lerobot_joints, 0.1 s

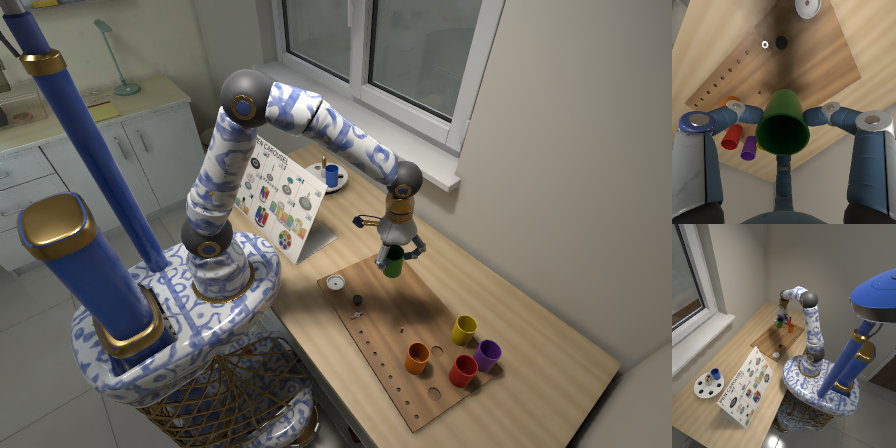R joints 21 20 -22 106 12 54 -60, 411 -264 998, 6 1 -100, 98 20 6, 47, tips 0 -33 136, 27 15 133, -27 15 133. Torso joints 536. Base. Camera -59 -617 1675, 45 55 -70, 78 -63 0
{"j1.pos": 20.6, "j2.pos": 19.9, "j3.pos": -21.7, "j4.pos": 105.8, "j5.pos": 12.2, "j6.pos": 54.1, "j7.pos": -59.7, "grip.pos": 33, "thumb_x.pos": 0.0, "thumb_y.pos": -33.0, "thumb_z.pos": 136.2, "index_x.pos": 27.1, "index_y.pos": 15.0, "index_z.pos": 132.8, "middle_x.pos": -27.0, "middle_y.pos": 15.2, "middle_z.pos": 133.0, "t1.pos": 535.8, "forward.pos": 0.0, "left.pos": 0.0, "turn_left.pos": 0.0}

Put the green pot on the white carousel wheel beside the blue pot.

{"j1.pos": 14.9, "j2.pos": 16.3, "j3.pos": -19.5, "j4.pos": 108.5, "j5.pos": 10.3, "j6.pos": 54.1, "j7.pos": -55.0, "grip.pos": 23, "thumb_x.pos": 0.0, "thumb_y.pos": -27.0, "thumb_z.pos": 134.1, "index_x.pos": 19.1, "index_y.pos": 11.5, "index_z.pos": 130.3, "middle_x.pos": -19.2, "middle_y.pos": 11.8, "middle_z.pos": 129.8, "t1.pos": 535.8, "forward.pos": 0.0, "left.pos": -0.1, "turn_left.pos": 0.0}
